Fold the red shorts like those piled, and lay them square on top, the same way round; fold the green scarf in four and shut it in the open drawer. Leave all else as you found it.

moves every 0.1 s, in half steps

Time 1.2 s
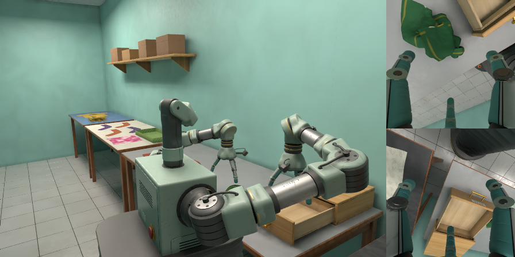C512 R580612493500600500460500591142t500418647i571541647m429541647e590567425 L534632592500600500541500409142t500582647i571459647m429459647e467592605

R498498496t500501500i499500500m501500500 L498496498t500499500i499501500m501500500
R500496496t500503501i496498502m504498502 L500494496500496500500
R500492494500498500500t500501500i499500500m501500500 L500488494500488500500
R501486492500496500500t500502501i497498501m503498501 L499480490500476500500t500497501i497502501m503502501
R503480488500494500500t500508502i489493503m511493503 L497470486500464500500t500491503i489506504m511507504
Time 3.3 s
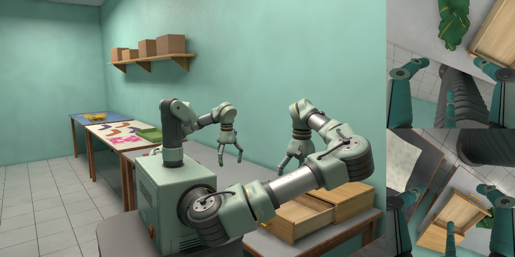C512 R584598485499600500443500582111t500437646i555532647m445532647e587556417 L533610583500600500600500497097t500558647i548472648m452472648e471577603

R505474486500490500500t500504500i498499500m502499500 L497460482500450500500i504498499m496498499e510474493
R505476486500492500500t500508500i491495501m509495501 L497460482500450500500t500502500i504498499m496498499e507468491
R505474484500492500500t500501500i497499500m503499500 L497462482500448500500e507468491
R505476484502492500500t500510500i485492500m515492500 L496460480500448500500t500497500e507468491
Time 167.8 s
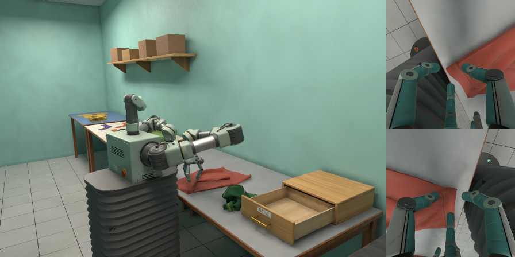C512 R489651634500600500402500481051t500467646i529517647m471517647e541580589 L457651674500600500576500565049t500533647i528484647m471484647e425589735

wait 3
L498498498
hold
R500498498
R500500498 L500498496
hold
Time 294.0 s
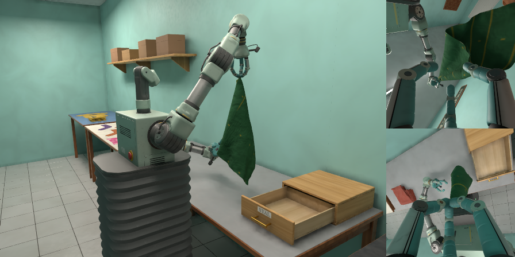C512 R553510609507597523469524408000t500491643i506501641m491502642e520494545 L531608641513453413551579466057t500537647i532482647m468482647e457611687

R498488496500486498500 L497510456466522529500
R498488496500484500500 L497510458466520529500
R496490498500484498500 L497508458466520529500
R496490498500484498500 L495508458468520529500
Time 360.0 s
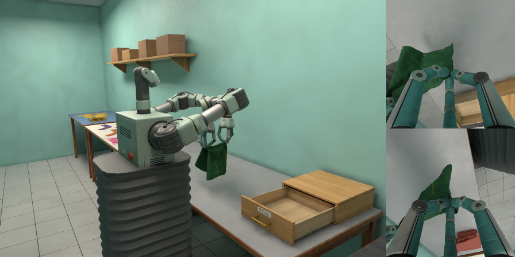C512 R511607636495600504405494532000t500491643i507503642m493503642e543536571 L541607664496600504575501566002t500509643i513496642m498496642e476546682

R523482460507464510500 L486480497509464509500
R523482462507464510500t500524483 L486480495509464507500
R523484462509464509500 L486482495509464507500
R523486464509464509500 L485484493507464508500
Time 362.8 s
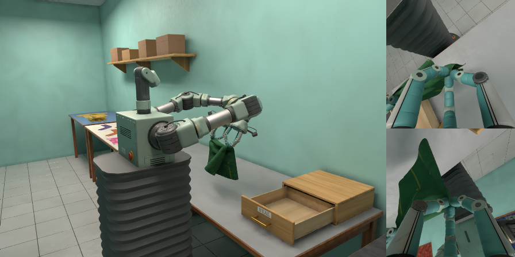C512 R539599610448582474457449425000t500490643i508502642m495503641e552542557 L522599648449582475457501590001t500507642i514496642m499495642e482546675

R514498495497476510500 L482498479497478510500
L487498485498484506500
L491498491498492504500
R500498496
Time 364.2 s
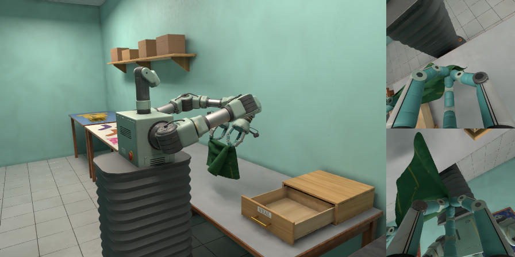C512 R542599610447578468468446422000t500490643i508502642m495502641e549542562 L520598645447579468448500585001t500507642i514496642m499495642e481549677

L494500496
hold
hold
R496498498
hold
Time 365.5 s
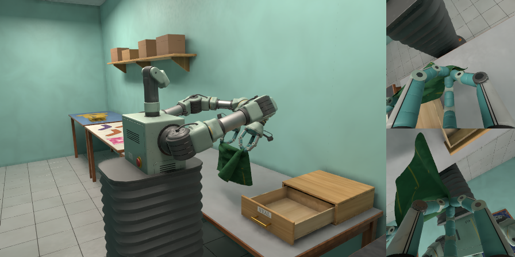C512 R556599585447578468468446422000t500490643i508502642m495502641e563542540 L534598621448579468448500585001t500507642i514496642m499495642e494549655

B499436500
B499433499
B499432499
B499433499
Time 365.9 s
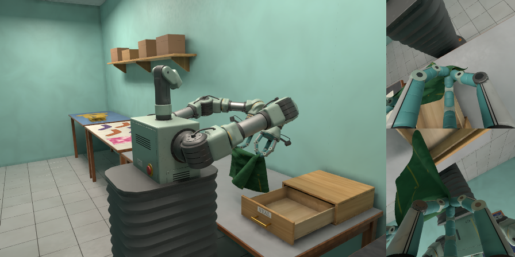C512 R570599561447578468468446422000t500490643i508502642m495502641e576542517 L549599596448579468448500586001t500507642i514496642m499495642e508549632

B499435500
B499438500
B499442499
L494498502 B500449499
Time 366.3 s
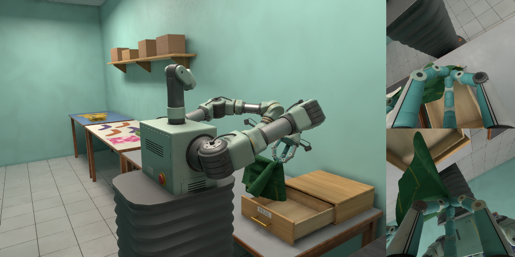C512 R584599539447578468468446422000t500490643i508502642m495502641e590542494 L562599574447579468448500586001t500507642i514496642m499495642e521549609

B500456500
B500464500
B499473500
B500483500
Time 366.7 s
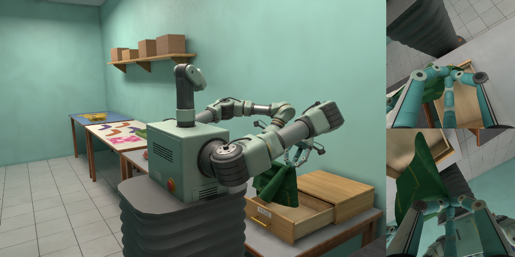C512 R591599527447578468468446422000t500490643i508502642m495502641e598542481 L569599562447579469448500586001t500507642i514496642m499495642e529549596

hold
hold
hold
hold
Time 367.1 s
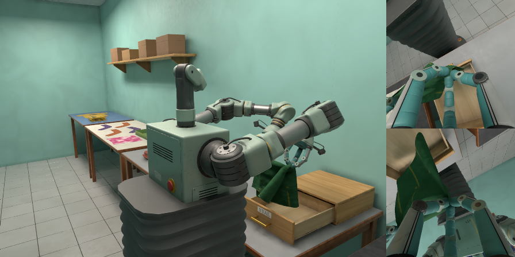C512 R591599527447578468468446422000t500490643i508502642m495502641e599542479 L569599563448579468448500586001t500507642i514496642m499495642e530549594

hold
hold
hold
hold
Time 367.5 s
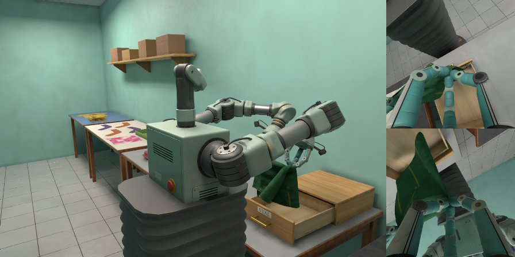C512 R591599526447578468468446422000t500490643i508502642m495502641e599542479 L569599562447579468448500586001t500507642i514496642m499495642e530549594

hold
hold
hold
hold
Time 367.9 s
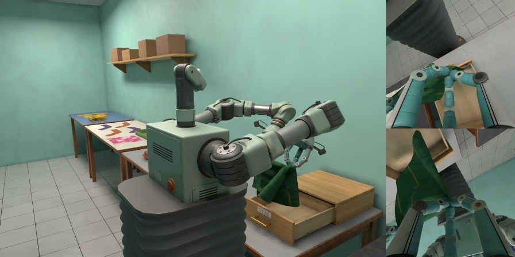C512 R591599527447578468468446422000t500490643i508502642m495502641e599542479 L569599562448579468448500586001t500507642i514496642m499495642e530549594

hold
hold
hold
hold
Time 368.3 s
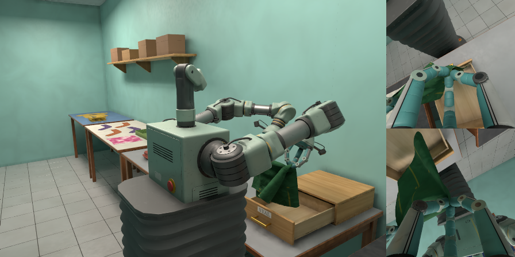C512 R591599527447578468468446422000t500490643i508502642m495502641e599542479 L569599562448579468448500586001t500507642i514496642m499495642e530549594

hold
hold
hold
hold
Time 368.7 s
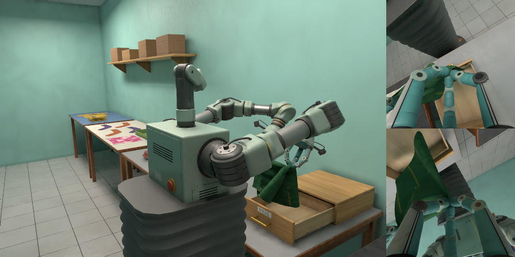C512 R591599527447578468468446422000t500490643i508502642m495502641e599542479 L569599562448579468448500586001t500507642i514496642m499495642e530549594

hold
hold
hold
hold
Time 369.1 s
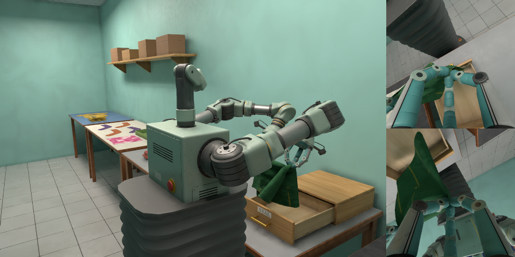C512 R591599527447578468468446422000t500490643i508502642m495502641e599542479 L569599562448579468448500586001t500507642i514496642m499495642e530549594

hold
hold
hold
R492504495 L494504496
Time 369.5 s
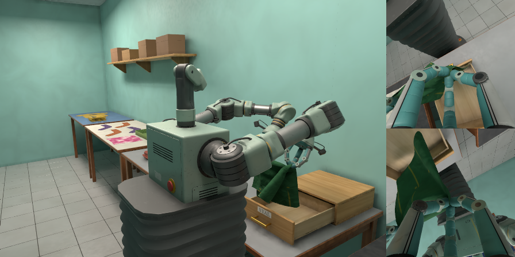C512 R591599527447578468468446422000t500490643i508502642m495502641e599542479 L569599562448579468448500586001t500507642i514496642m499495642e530549594

R485510489 L494510494
R477522484 L491522493
R470530480 L489530491
R468536480 L487536489
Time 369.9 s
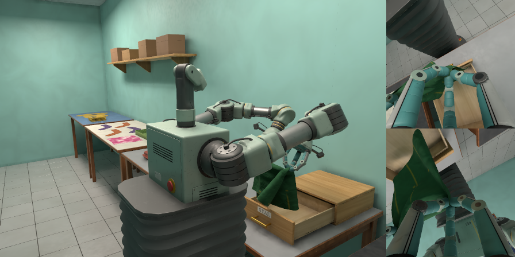C512 R588602525447578468468446422000t500490643i508502642m495502641e600543476 L569602561447579468448500586001t500507642i514496642m499495642e530551595

R470538480 L487538489
R473538482 L489538491
R477538484 L491540493
R481540487 L492540495
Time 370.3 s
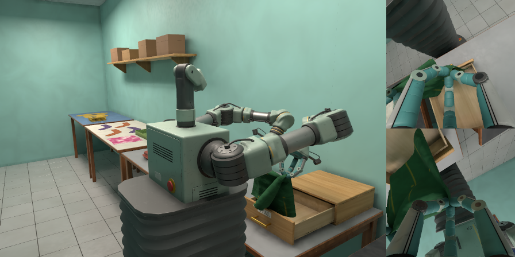C512 R584608522447578468468446422000t500490643i508502642m495502641e603548473 L567608560447579468448500586001t500507642i514496642m499495642e530556597

R487542491 L492542495
R490546495 L494544494500498500500
R492548495 L494548496
R494550496502500498500 L496550496
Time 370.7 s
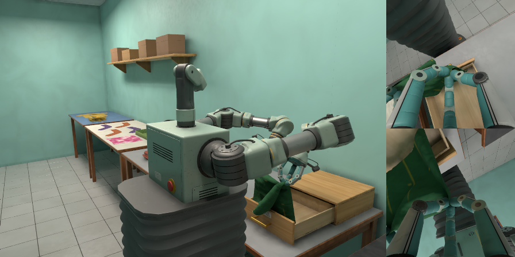C512 R583616521447578468468446422000t500490643i508502642m495502641e604552472 L567616559448579468448500585001t500507642i514496642m499495642e530561598

R496548496 L494550498
R496542498 L496542498
R496534498 L496534498
R500522500 L498522498
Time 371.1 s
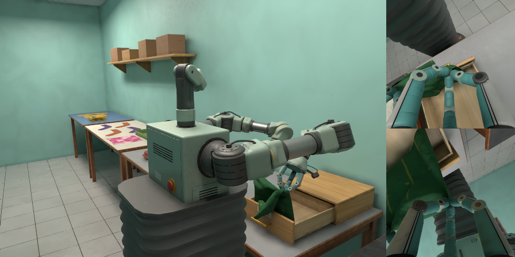C512 R583622521447579468467447422000t500490643i508502642m495502641e605557472 L567622560448579468448500585001t500507642i514496642m499495642e530566598

R506512504 L498512498502500498500
R517504511502500498500 L500506500
R527502518 L502502502
R538500523502500496500 L506502504502500498500
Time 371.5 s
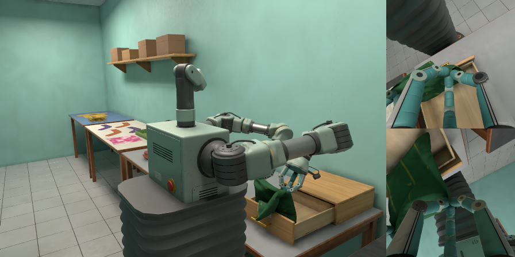C512 R586624523448579469467448421000t500490643i508502642m495502641e605558474 L567624560448579468448500585001t500507642i514496642m499495642e530567598

R546500527 L508500505502500496500
R550498530502498496500 L511500507
R550500530502498496500 L513500509502500496500
R548500530503500492500 L515502509504500494500
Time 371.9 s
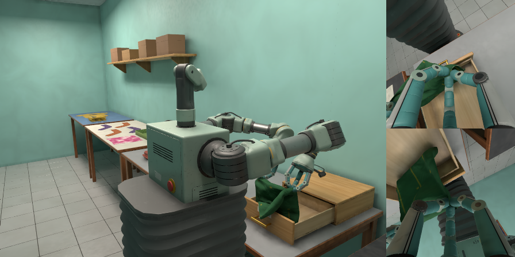C512 R594624528449581469467449421000t500490643i508502642m495502641e602558480 L569625561450581469448500585001t500507642i514496642m499495642e531567597

R546504529507500487500 L519504511507500489500
R544506529511500483500 L525508516509500485500
R544510527513500481500 L534512519511500481500
R546514527513500481500 L542516525512500479500
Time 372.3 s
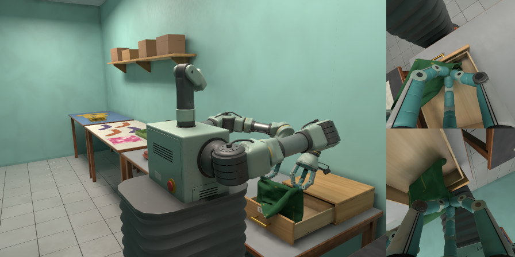C512 R602626533456586473462455419000t500490643i508502642m495502641e600558485 L574626564456586473448500585001t500507642i514496642m499495642e531566596

R546516527513500481500 L546520529512500479500
R540514525511500481500 L544520527513500483500
R532512520509500485500 L536516523509500485500
R519506511505500490500 L523510514
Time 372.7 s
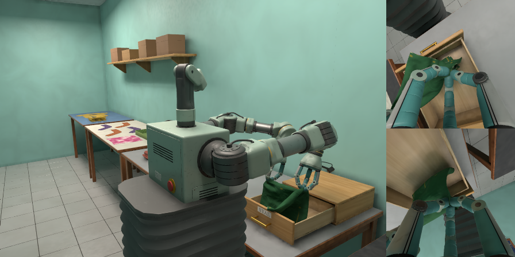C512 R609628537464591478459463417000t500490643i508502642m495502641e599559487 L581630568464591478448500585001t500507642i514496642m499495642e533567594

L511504507504500494500
hold
R498498498
hold
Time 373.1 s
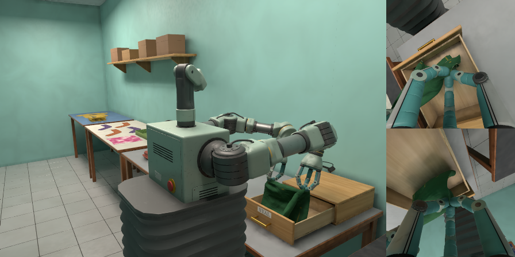C512 R610629538465591479458465416000t500490643i508502642m495502641e599560488 L582630569466591479448500585001t500507642i514496642m499495642e533567594

hold
hold
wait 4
R502502500504500496500 L502502502504500496500
R508508503505500490500 L511508507505500492500
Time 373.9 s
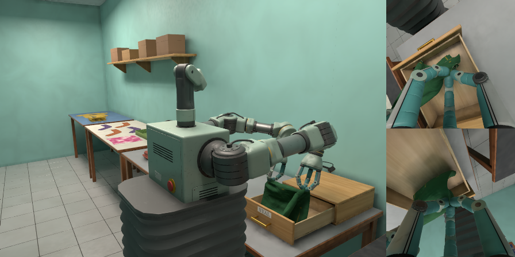C512 R610629538466592479458465416000t500490643i508502642m495502641e598560488 L583630569466592479448500585001t500507642i514496642m499495642e533567594

R517516511511500483500 L521516512511500483500
R523522514514500477500 L527524518514500477500
R529528518518500473500 L534528521518500473500
R531530518518500471500 L534530523518500471500
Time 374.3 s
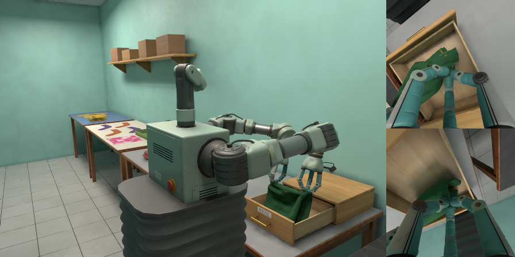C512 R614633540475596485455475414000t500490643i508502642m495502641e600560486 L587634572475596485448500585001t500507642i514496642m499496641e532569595

R530530520520500470500 L534532521518500471500
R527532518520500468500 L534534521520500468500
R527532518520500468500 L532534522520500468500
R525534516520500468500 L532534520520500468500
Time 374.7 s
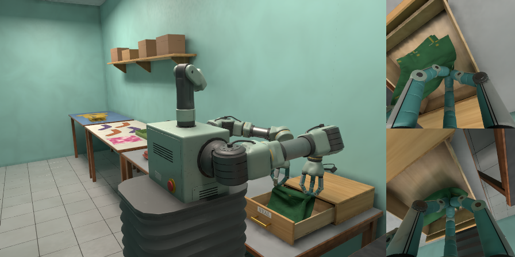C512 R620639544493600496452493412000t500491643i508502642m495502641e602562481 L594640576493600496448500585001t500507642i514497643m499496641e530572597

R523534516518500471500 L530534520518500471500
R521538514518500473500 L530536520516500473500
R521538514518500473500 L527536518516500473500
R521540512518500473500 L527540518516502473500
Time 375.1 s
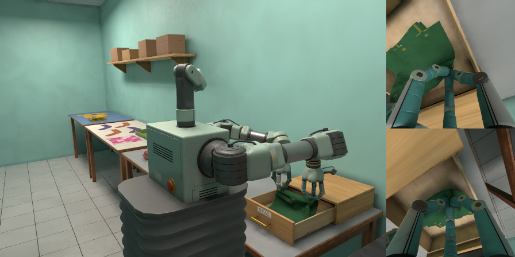C512 R624645547508600505452508412000t500491643i508502642m495502642e604565478 L599646580508600505448500585001t500507643i514497643m499496641e528576599

R519540513516500473500 L525538518516502473500
R517542511516500475500 L523538516516500473500
R515540511516500475500 L521536516516500473500
R515538509516500475500 L519536513516500475500
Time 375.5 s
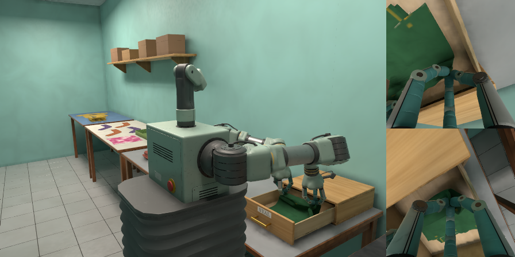C512 R628652549522597513454522414000t500491643i508502642m495503642e604569476 L603653583521597513448500585001t500507643i514497643m499496641e526581601

R513536507514500477500 L519534511514500477500
R510534505514500479500 L517530509514500479500
R508532505513500481500 L515528509512500479500
R506532504513498481500 L513526507513500481500
